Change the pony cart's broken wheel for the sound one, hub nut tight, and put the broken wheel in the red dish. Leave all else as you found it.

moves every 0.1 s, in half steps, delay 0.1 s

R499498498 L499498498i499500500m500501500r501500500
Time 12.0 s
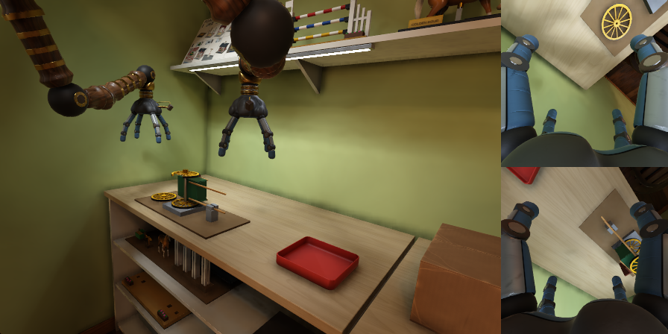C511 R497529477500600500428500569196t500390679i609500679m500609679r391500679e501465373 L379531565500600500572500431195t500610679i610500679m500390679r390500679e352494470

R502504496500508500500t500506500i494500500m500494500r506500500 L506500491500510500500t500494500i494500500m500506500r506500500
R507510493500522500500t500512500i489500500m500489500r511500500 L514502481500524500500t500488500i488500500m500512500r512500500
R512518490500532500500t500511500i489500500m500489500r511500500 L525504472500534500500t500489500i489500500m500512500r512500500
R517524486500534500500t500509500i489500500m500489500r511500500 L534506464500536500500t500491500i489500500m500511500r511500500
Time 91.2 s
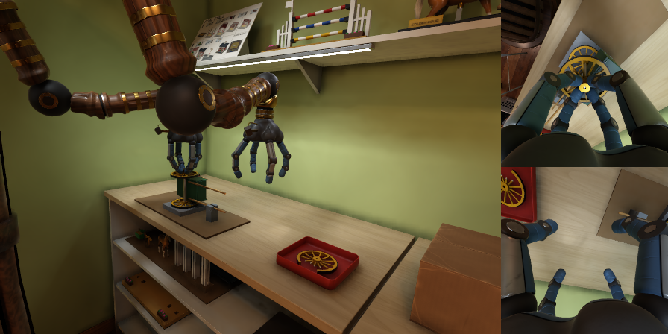C511 R510547470500600500470500595132t500425679i576501679m500576679r425500679e468497376 L437555509500600500444500583017t500519678i519500678m500483677r483500677e345494460

L496498499500596500500
L498498498500598500500
L498498498498596500500t500493496i490502495m502508496r508500496
L496498501500570500500t500498499i496501499m500503499r503500499
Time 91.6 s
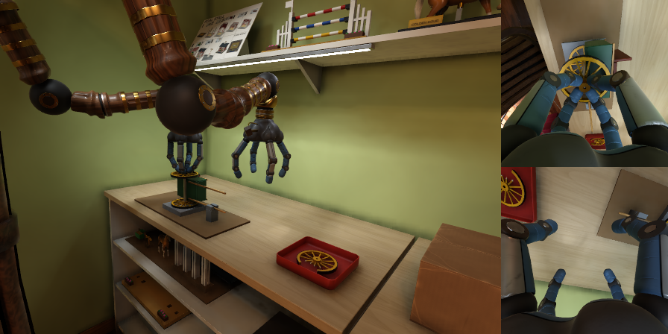C511 R510547470500600500470500595132t500425679i576501679m500576679r425500679e468497376 L437555508499600500515500599017t500520678i519501678m501483677r483500677e343494463

L496498501500538498500t500501500i501500500m500499500r499500500
L498498498500516498500t500501500m500499500r499500500
Lt500502499i502500499m500498499r498500499
L496498499500500500500i502500499m500498499r498500499
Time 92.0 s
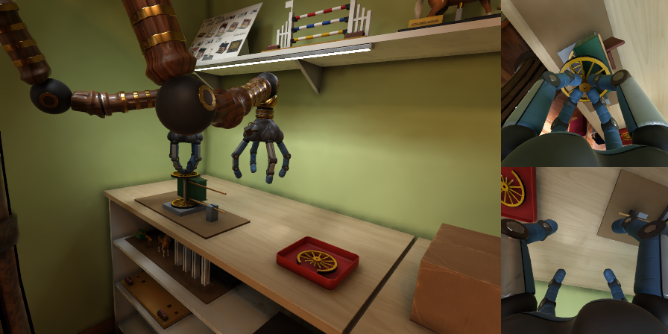C511 R510547470500600500470500595132t500425679i576501679m500576679r425500679e468497376 L437555509500600500541500591020t500522678i521500678m500482678r481500677e342493465

Lt500504500i505500500m500493500r495500500
Lt500504501i505500501m500493501r494500501
L498498498500492500500m500494502r494500502
L498498498500458500500t500502501i503500501
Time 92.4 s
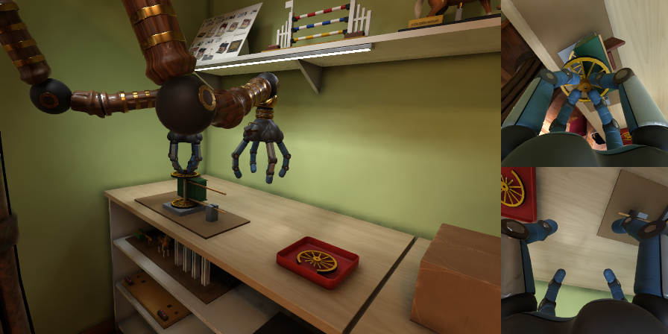C511 R510547470500600500470500595132t500425679i576501679m500576679r425500679e468497376 L437555509500600500540500592030t500526678i525500678m500476678r476500677e342493465

L498500498500422500500m500498501
L498500498500404500500
L498498498500400500500
L498498498500402500500m500499500
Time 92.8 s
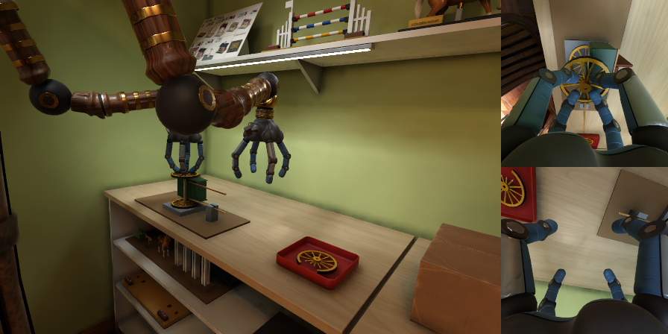C511 R510547470500600500470500595132t500425679i576501679m500576679r425500679e468497376 L437555509500600500482500598034t500527679i527500679m500473679r473500678e343494463

L498498498502402500500
L498498498502402502500
L498498498500402500500
L498500498500402500500
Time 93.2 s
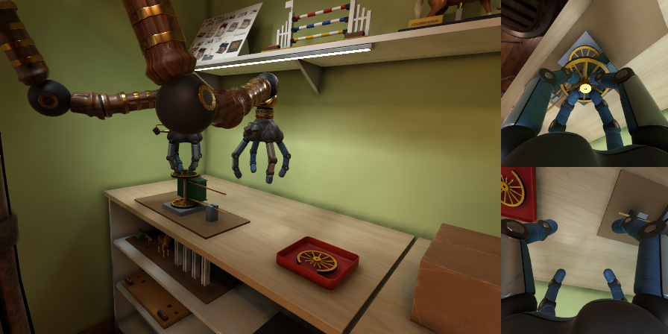C511 R510547470500600500470500595132t500425679i576501679m500576679r425500679e468497376 L437555509500600500419500559035t500527679i527500679m500473679r473500678e345495459

L498500498500402500500
L498498498500402500500
L496498499500402500500
L496498499500402500500
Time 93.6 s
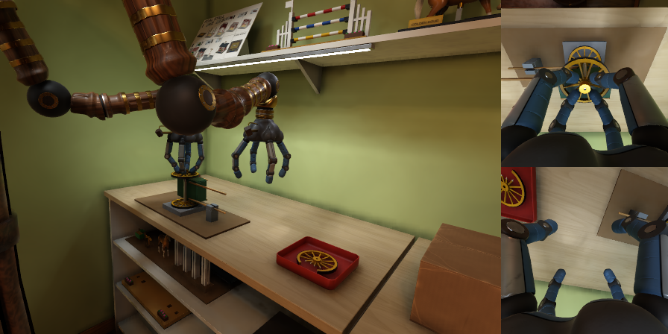C511 R510547470500600500470500595132t500425679i576501679m500576679r425500679e468497376 L437555509500600500401500487035t500527679i527500679m500473679r473500678e347495456

L498498498500406500500t500497500i497500500m500503500r502500500
L498498498500432500500t500492500i492500500m500509500r508500500
L498498500500462500500t500495500i496500500m500504500r503500500
L498498500500484500500t500494497i490500495m500510495r510500496
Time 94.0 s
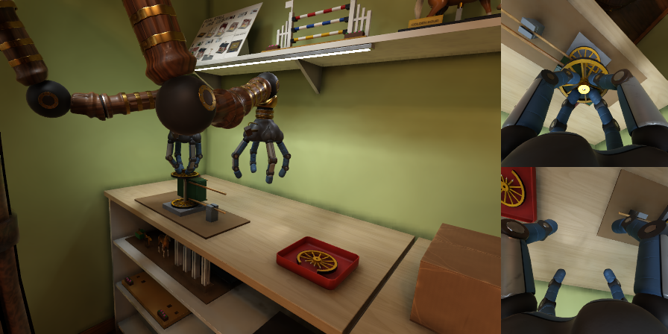C511 R510547470500600500470500595132t500425679i576501679m500576679r425500679e468497376 L437555509500600499426499433026t500522679i523500679m500477679r477500679e348495454

Lt500488493i480500489m500519489r519500490
Lt500480488i471500482m500530481r529500482
Lt500481489i472499483m500529482r528499482
L498496498502500500500
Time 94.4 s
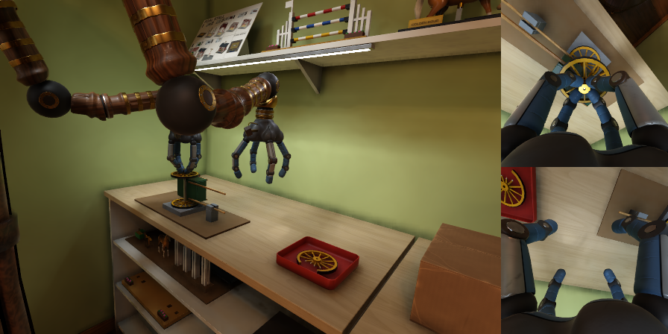C511 R510547470500600500470500595132t500425679i576501679m500576679r425500679e468497376 L437555509500600499428499430016t500517676i517501676m500482677r482501677e349495454

Lt500483490
L498498498500522500500
L498498498500562500500
L496498499500590500500
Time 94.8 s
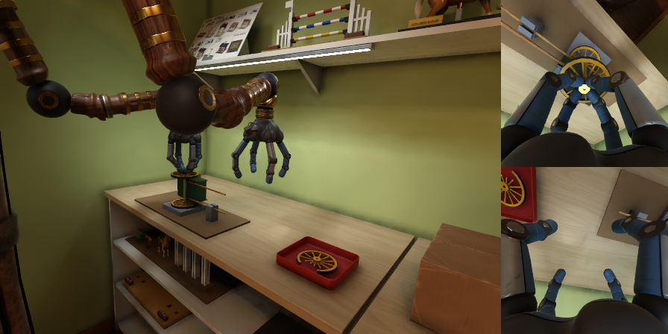C511 R510547470500600500470500595132t500425679i576501679m500576679r425500679e468497376 L437555509500600500420500440015t500516676i517501677m500482677r482500677e348495454

L496498499500598500500
L498498498500598500500
L498498498500598500500
L498498498498598500500
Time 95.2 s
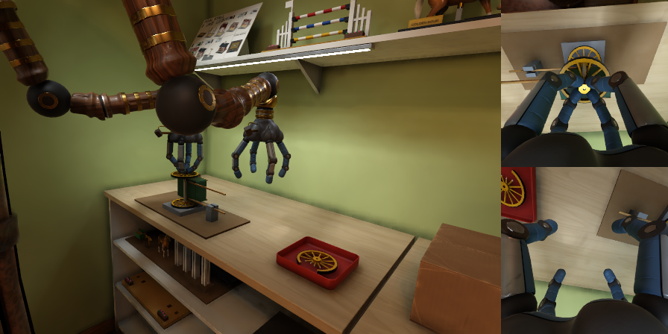C511 R510547470500600500470500595132t500425679i576501679m500576679r425500679e468497376 L437555509500600500401500511015t500516676i517501677m500482677r482500677e347495456

L498498498498596500500i473497483
L496498499500596500500
L498498498500598498500
L498498498500598498500
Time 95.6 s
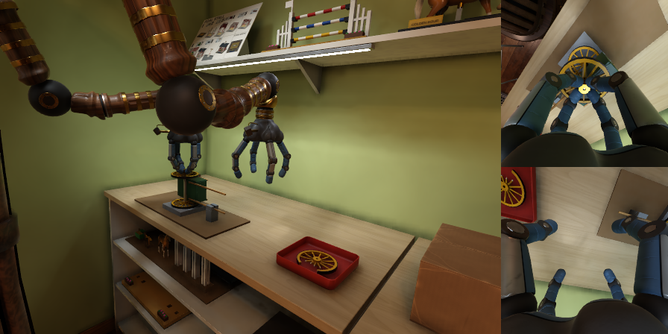C511 R510547470500600500470500595132t500425679i576501679m500576679r425500679e468497376 L437555509499600500435500576015t500516676i517501677m500481677r482501677e345495459

L496498499500598500500
L498498498500590500500
L498498498500576500500
L498498498500564498500
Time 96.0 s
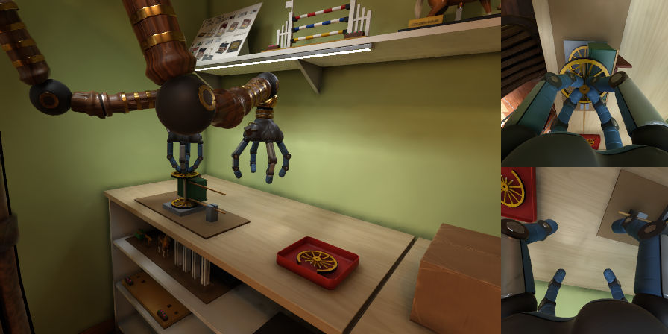C511 R510547470500600500470500595132t500425679i576501679m500576679r425500679e468497376 L437555509499600500500500600015t500516676i517500677m499481677r482501677e344494462

L497498497500556498500
L497500497500542500500t500484490i474500482m502529481r528495482
L498500498500520500500i474502482m504529481r528492482
Li475504482m506528481
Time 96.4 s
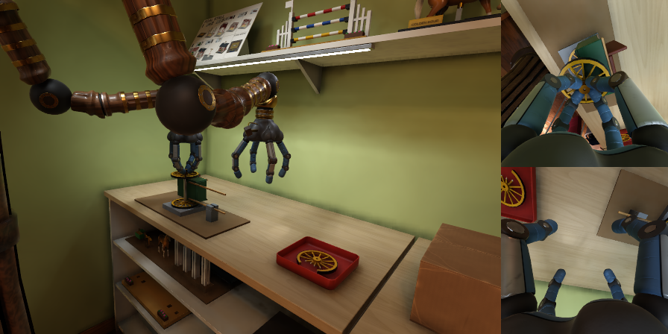C511 R510547470500600500470500595132t500425679i576501679m500576679r425500679e468497376 L437555509500600500536500593015t500516676i516496676m496482677r482505676e343493464

Li475505482r528490482
hold
Lt500492495i486503492m503515492r515496492
Lt500499500i500499500m499500500r500501500
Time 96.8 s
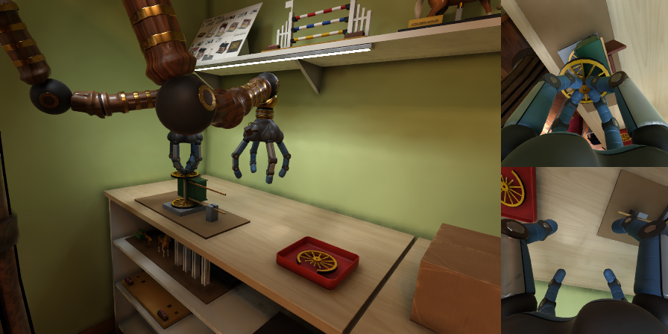C511 R510547470500600500470500595132t500425679i576501679m500576679r425500679e468497376 L437555509500600500536500593015t500516676i516497676m497482677r482504677e343493464

Lt500501500i500499500m499499500r499501500
Lt500501500i501499500m500498500r499500500
Lt500502499i501500499m500498499r499500499
Lt500502499i502500499m500498499r498499499
Lt500504500i504500500m500496500r496499500
Lt500503500m500497500r496499500
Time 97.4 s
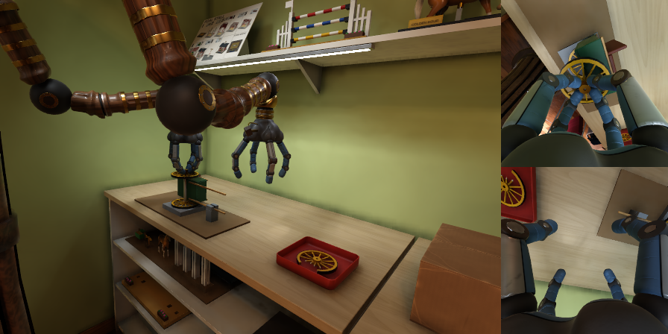C511 R510547470500600500470500595132t500425679i576501679m500576679r425500679e468497376 L437555509500600500536500593022t500520677i519497676m496479677r479505676e343493464

Lr498500500
Lt500502501i503501501m502498501r499499501
L496490499t500503501i504502501m503498501r498497501
L496476499t500503502i504503502m503497502r498496502
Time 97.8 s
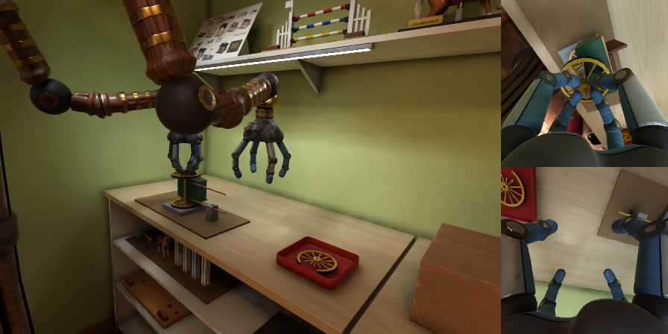C511 R510547470500600500470500595132t500425679i576501679m500576679r425500679e468497376 L437555509500600500536500593028t500523677i523497677m497476677r476504677e343493464

L490466500t500508501i509502501m502492501r492497501
L475458499t500513501i513501501m501487501r487498501
L452464496t500513500i513501500m501488500r487499500
L427478496m501491500
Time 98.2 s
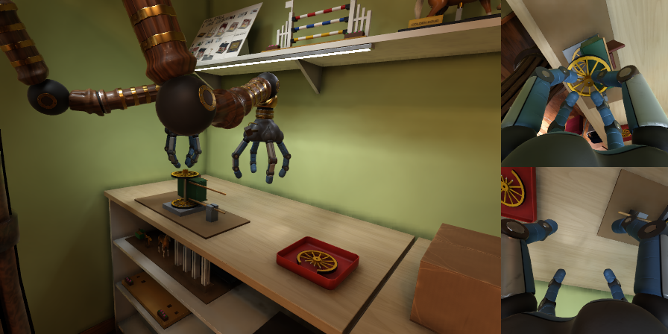C511 R510547470499600500470500595132t500425679i576501679m500576679r425500679e468497376 L433547509500600500536500593048t500534679i533499678m499466679r467500678e341494464

L411492495
L405498497
L407500496i501500501
L411500495
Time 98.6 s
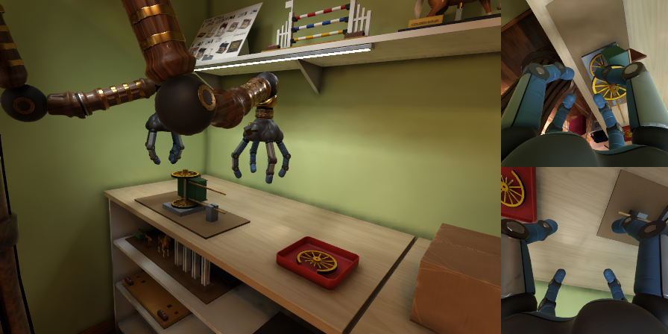C511 R510547470500600500470500595132t500425679i576501679m500576679r425500679e468497376 L415545508501600500536500593060t500540678i539500678m500460678r460500678e332499452

L421502495
L432502497
L446500498
L461500499
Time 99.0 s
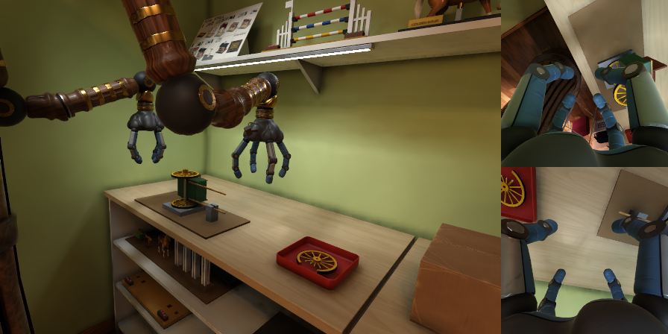C511 R510547470500600500470500595132t500425679i576501679m500576679r425500679e468497376 L399546508501600500536500593060t500540678i540500679m500460678r460500678e326503438

L475500499
L487500499
hold
hold
hold
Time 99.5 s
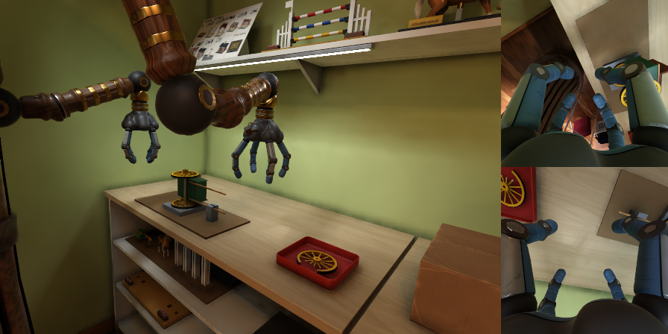C511 R510547470500600500470500595132t500425679i576501679m500576679r425500679e468497376 L395546508500600500536500593060t500540678i540500679m500460678r460500678e326503434

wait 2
L500500498
hold
L498500500
hold
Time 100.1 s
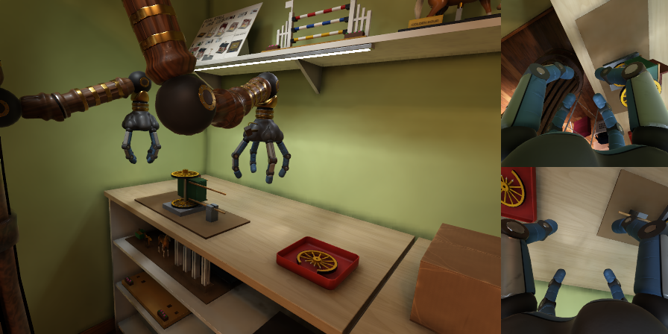C511 R510547470500600500470500595132t500425679i576501679m500576679r425500679e468497376 L395546508500600500536500593060t500540678i540500679m500460678r460500678e326503434

hold
hold
hold
hold
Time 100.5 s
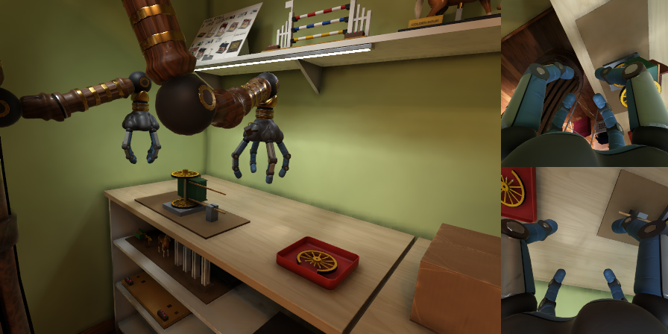C511 R510547470500600500470500595132t500425679i576501679m500576679r425500679e468497376 L395546508500600500536500593060t500540678i540500679m500460678r460500678e326503435

hold
hold
hold
hold
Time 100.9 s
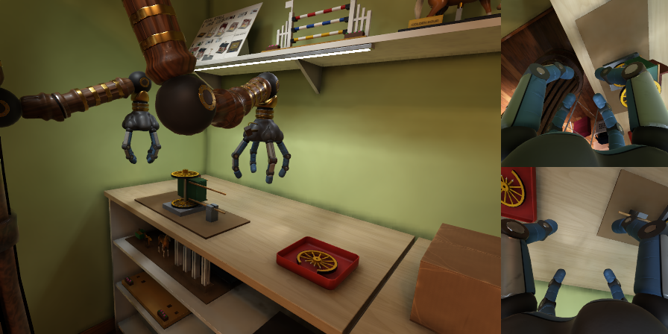C511 R510547470500600500470500595132t500425679i576501679m500576679r425500679e468497376 L395546508500600500536500593060t500540678i540500679m500460678r460500678e326503435

done
